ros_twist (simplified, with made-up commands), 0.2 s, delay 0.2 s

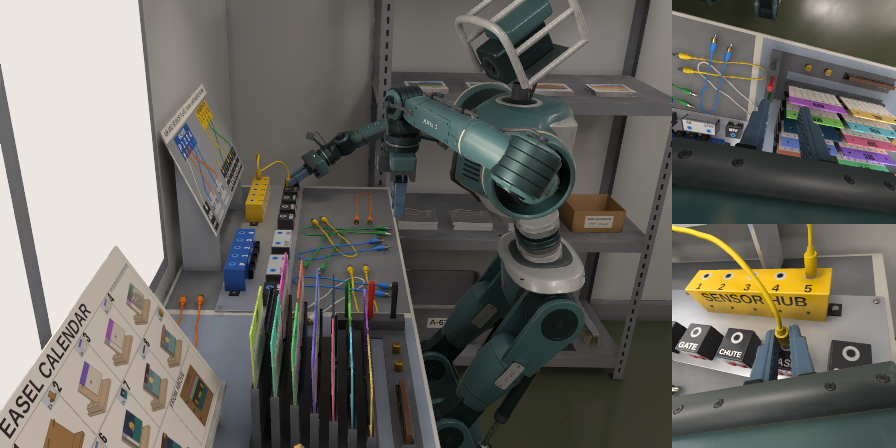R 579 -496 67, 81 30 -51, 35 -94 1, 14. L 308 255 300, 1 0 -100, 0 100 0, 32. Base. Camera 427 1469 807, 0 -91 -41, -100 -1 2

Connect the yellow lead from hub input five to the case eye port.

right_twist: {linear: {x: -0.004, y: 0.000, z: -0.024}, angular: {x: 0.00, y: 0.00, z: 0.00}}
right_gripper: {position: 0.007}
left_twist: {linear: {x: 0.000, y: 0.000, z: 0.000}, angular: {x: 0.00, y: 0.00, z: 0.00}}
left_gripper: {position: 0.032}
cmd_vel: {linear: {x: 0.000, y: 0.000}, angular: {z: 0.00}}
